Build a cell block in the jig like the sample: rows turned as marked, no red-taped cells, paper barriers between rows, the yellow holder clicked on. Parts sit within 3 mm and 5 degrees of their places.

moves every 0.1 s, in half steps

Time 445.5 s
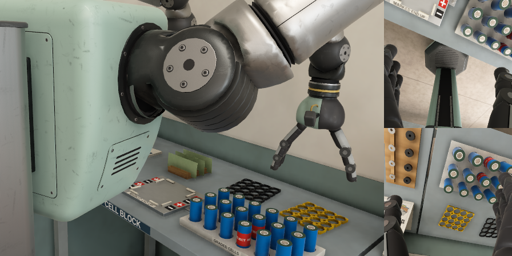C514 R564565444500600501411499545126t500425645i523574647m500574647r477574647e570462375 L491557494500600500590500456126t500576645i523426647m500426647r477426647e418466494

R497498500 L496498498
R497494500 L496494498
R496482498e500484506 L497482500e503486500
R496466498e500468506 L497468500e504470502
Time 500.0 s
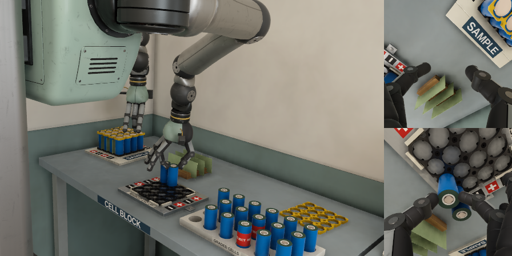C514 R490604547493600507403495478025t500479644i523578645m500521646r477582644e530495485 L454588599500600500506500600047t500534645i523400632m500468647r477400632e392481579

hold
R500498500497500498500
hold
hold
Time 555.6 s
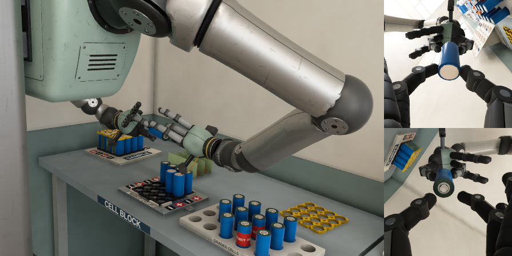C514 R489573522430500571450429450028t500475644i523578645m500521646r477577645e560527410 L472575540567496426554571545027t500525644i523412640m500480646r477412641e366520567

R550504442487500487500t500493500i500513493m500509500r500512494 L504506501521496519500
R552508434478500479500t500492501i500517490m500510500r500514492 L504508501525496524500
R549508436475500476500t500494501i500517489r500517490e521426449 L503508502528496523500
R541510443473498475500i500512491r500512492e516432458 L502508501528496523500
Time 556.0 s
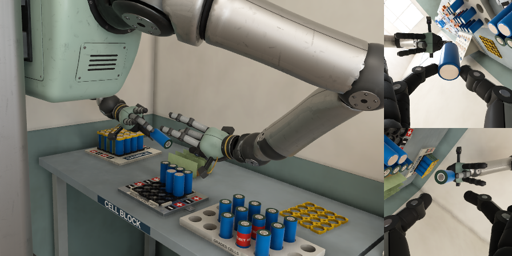C514 R499575510431518570441430460044t500468645i523593637m500530646r477591638e564514397 L473578541568518429542570558027t500524644i523412640m500480646r477413641e364511570

R540510450471498474500i500509493r500509494e508442462 L501508503527496525500
R536512452471498474500i500506495r500507494 L502506504529498526500
R533510452472498473500 L502506501529498526500
R532510454472500473500i500502498 L504506498527496525500
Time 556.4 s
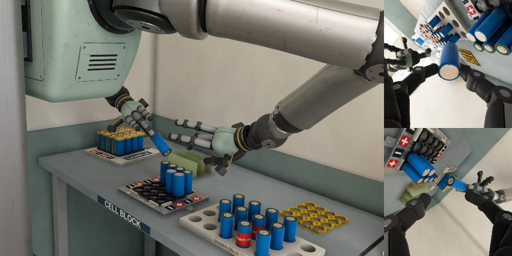C514 R509579498439549562426438475046t500467645i523602630m500531646r477601630e564503389 L474581542563548439526561575027t500524644i523412641m500480646r477413641e363504571

R531510456473500475500 L504506498528496523500
R530508457473498475500 L503504499528496523500
R530508457471498474500r500501500 L503506499527496525500
R530510457471500474500 L504508498527496525500
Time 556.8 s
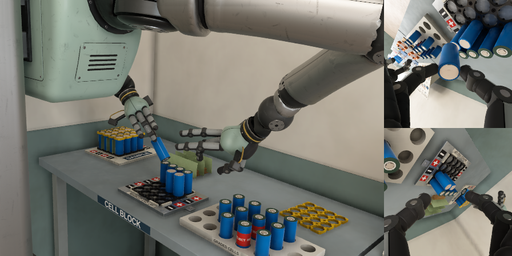C514 R516582488450571549415449487046t500467645i523602629m500531646r477603629e564496385 L475584542554570453513547587027t500524644i523412641m500480646r477413641e366500573

R530510457471500474500 L506506499527496525500
R530510457473500475500e509474520 L504506498525496524500
R532510459473500475500e510476525 L502508497528496523500e558482516
R531512456471498474500 L502510497528496523500
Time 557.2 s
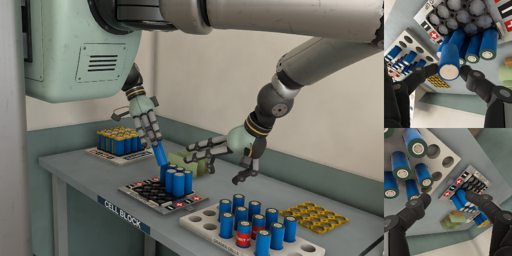C514 R524585478466588533406465496046t500467645i523602629m500531646r477603629e565491387 L475586542541587472504529595027t500524644i523412641m500480646r477413641e376498576

R532512454471498474500 L505510496527496525500t500487496m500519493r500499499
R533514452471500474500 L505514496527496525500t500489497m500517495
R535514449472500473500 L505514496527496525500t500486495m500521492
R539516444472500473500 L503518495525496524500t500489497m500517494r500503501
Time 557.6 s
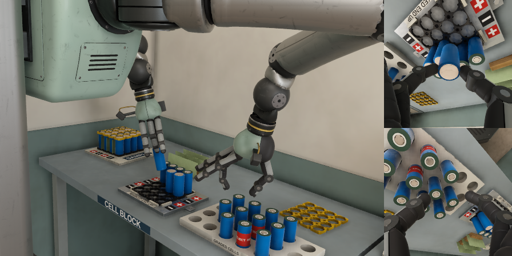C514 R532588469482597515402482501046t500467645i523602629m500531646r477603629e567489393 L476589542526596489498512599027t500524644i523412641m500480646r477413641e394495579

R543520437475500476500 L505536496517498514500r500504502
R546526432479500481500e501498503 L508554498r500505502
R538540441486500489500e499504490 L506554499r500505502
R527550458 L501540498500500500500
